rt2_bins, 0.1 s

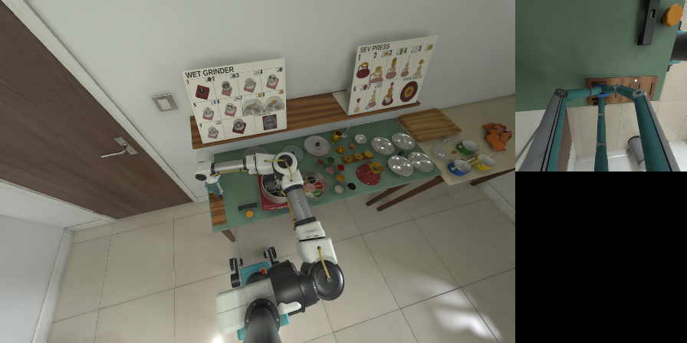R 562 105 69, -14 0 -99, -85 51 11, 1, tips 0 -4 199, 5 3 199, -10 7 200. Base. Camera 120 -20 1015, 48 -12 -87, -25 -97 0

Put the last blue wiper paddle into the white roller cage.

0 128 128 134 128 128 128 240 128 128 128 128 128 128 127 128 128 128 128 128
